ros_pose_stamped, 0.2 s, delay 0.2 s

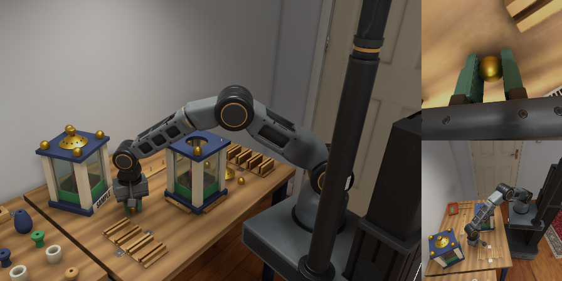R 446 409 793, 0 0 -100, 24 97 0, 24. Base. Camera -392 776 1516, 69 -55 -48, -61 -79 2
pose: {position: {x: 0.4457, y: 0.4093, z: 0.7932}, orientation: {x: 0.120, y: 0.993, z: 0.002, w: 0.000}}
gripper: {position: 0.0245}
base: {forward: 0.0000, left: 0.0000, turn_left: 0.000}

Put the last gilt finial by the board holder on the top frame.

pose: {position: {x: 0.4458, y: 0.4093, z: 0.8210}, orientation: {x: 0.025, y: 1.000, z: 0.002, w: 0.000}}
gripper: {position: 0.0000}
base: {forward: 0.0001, left: 0.0000, turn_left: 0.000}
